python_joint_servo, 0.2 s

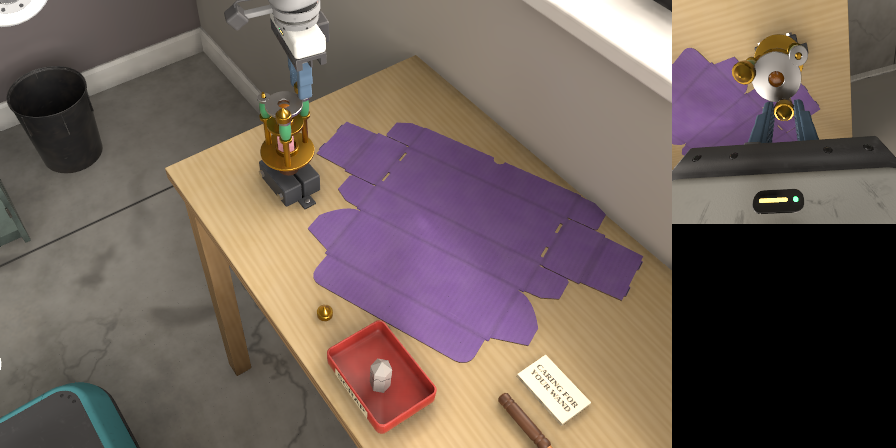R joints 0 46 66 0 67 -168, 734 -1 210, 1 0 -100, 22 98 0, 23. Torso joints 482. Camera 292 -730 926, 36 51 -78, 82 -58 -1
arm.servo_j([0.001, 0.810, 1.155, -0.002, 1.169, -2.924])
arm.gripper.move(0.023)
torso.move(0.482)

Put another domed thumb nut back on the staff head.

arm.servo_j([0.001, 0.815, 1.159, -0.002, 1.159, -2.922])
arm.gripper.move(0.017)
